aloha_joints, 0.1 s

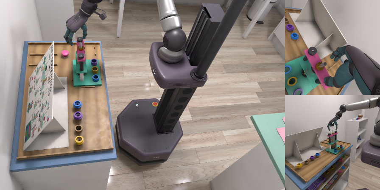R joints 76 58 90 104 -57 47 -6, 534 -79 250, -1 -3 -100, 87 50 -2, 59, tips 15 10 124, 23 84 125, 6 84 126, -10 41 66, -21 39 59. Torso joints 728. Base. Camera 546 880 1116, -25 -55 -79, -97 19 17
[1.332, 1.020, 1.563, 1.812, -0.997, 0.817, -0.101, 0.61, 0.015, 0.010, 0.124, 0.023, 0.084, 0.125, 0.006, 0.084, 0.126, -0.010, 0.041, 0.066, -0.021, 0.039, 0.059, 0.728, 0.000, 0.000, 0.000]

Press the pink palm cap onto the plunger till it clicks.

[1.306, 1.125, 1.535, 1.659, -1.002, 0.884, -0.244, 0.62, 0.015, 0.009, 0.125, 0.023, 0.084, 0.125, 0.006, 0.084, 0.125, -0.010, 0.041, 0.066, -0.021, 0.039, 0.059, 0.728, 0.000, 0.000, 0.000]
